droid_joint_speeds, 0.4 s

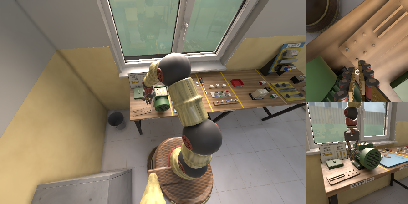R joints -18 19 36 92 0 33 50, 548 165 109, 0 0 -100, 54 84 0, 6. Torso joints 254. Camera 45 186 950, 51 -6 -86, -11 -99 0

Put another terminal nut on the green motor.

[0.01, -0.23, -0.13, 0.07, 0.01, 0.28, -2.01, 1.00, 0.000]
